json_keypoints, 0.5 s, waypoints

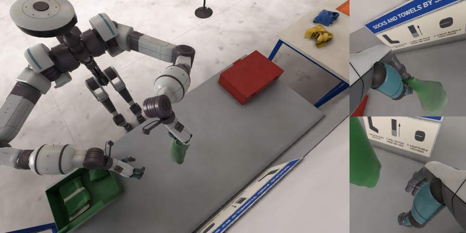R 733 -105 1008, -7 41 -91, 99 16 0, 59, tips 21 18 153, 30 97 155, 6 97 155. L 811 149 1207, -12 -6 -99, -88 -45 13, 0, tips 19 -47 154, 30 -63 155, 6 -61 154. Base. Camera 1030 34 1988, -38 20 -90, 59 80 -7
{"right": {"points": [741.0, -154.5, 1117.2, 693.7, -111.1, 1008.4, 771.5, -98.5, 1008.2], "thumb": [21.5, 18.2, 153.3], "index": [29.8, 97.5, 154.6], "middle": [5.9, 97.5, 154.5]}, "left": {"points": [825.6, 156.1, 1325.5, 802.4, 144.6, 1207.9, 820.0, 153.7, 1205.2], "thumb": [19.0, -47.5, 153.6], "index": [29.8, -62.5, 154.9], "middle": [5.9, -61.2, 153.6]}, "base": [0.0, 0.0, 0.000]}

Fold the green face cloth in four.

{"right": {"points": [741.0, -154.5, 1117.1, 693.6, -111.2, 1008.3, 771.7, -98.5, 1008.1], "thumb": [21.4, 18.3, 153.3], "index": [29.9, 97.5, 154.6], "middle": [5.9, 97.4, 154.6]}, "left": {"points": [825.8, 151.5, 1326.1, 801.8, 144.8, 1208.3, 821.0, 149.9, 1205.8], "thumb": [24.9, -82.0, 139.0], "index": [28.4, -39.1, 144.4], "middle": [6.7, -52.5, 149.3]}, "base": [0.0, 0.1, 0.000]}
